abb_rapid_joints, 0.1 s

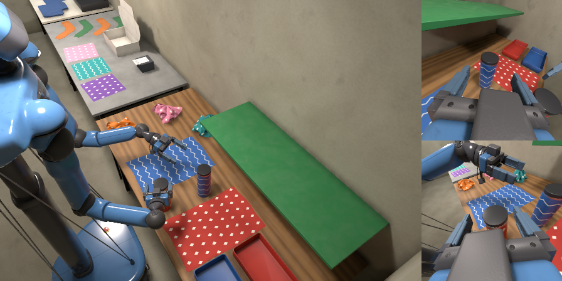R joints 47 -8 109 74 -113 -88, 377 -247 233, 41 85 -32, 90 -43 3, 94. L joints -26 6 96 48 -43 -50, 540 -137 248, 50 -81 -30, -85 -53 -1, 94. Torso joints 781. Base. Camera 139 -1033 1348, 38 58 -72, 85 -53 2
T_ROB_R: MoveAbsJ [46.6,-8.2,109.0,73.7,-112.9,-87.6], vmax, fine, tool0;
T_ROB_R: g_MoveTo 94.0;
T_ROB_L: MoveAbsJ [-26.1,5.8,95.6,47.9,-43.1,-49.9], vmax, fine, tool0;
T_ROB_L: g_MoveTo 94.0;
Set_torso [781.5];
Set_base [0.0,0.0,0.0];

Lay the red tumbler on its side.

T_ROB_R: MoveAbsJ [47.0,-8.4,109.3,73.9,-113.2,-87.7], vmax, fine, tool0;
T_ROB_L: MoveAbsJ [-26.3,5.4,96.2,47.6,-43.1,-49.7], vmax, fine, tool0;
Set_base [0.7,0.0,0.0];
